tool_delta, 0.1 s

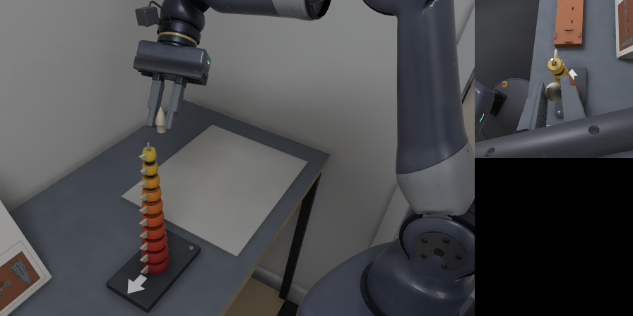R -93 343 542, -13 76 -64, -98 2 21, 19. Base. Camera 661, 5 60 80, 100 -8 0

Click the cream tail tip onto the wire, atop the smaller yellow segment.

R520501500500501500481 B500500500
